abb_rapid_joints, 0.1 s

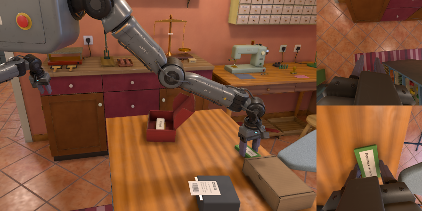R joints 12 37 81 35 15 -69 -126, 144 -822 18, 4 -6 -100, 49 -87 7, 56. L joints -13 14 -5 113 -19 -73 36, 437 255 102, 42 4 -90, 11 -99 0, 32. Torso joints 620. Base. Camera -781 -533 624, 90 11 -42, 13 -99 2
T_ROB_R: MoveAbsJ [12.4,37.2,81.0,35.3,14.8,-69.3,-126.4], vmax, fine, tool0;
T_ROB_R: g_MoveTo 55.8;
T_ROB_L: MoveAbsJ [-12.6,13.7,-4.8,112.7,-18.8,-73.2,35.8], vmax, fine, tool0;
T_ROB_L: g_MoveTo 31.9;
Set_torso [619.9];
Set_base [0.0,0.0,0.0];

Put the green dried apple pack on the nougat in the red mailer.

T_ROB_R: MoveAbsJ [11.2,33.3,79.4,46.2,17.1,-76.2,-127.3], vmax, fine, tool0;
T_ROB_R: g_MoveTo 54.3;
T_ROB_L: MoveAbsJ [-12.7,13.6,-4.7,112.7,-18.9,-73.2,35.7], vmax, fine, tool0;
Set_base [0.1,0.0,0.0];
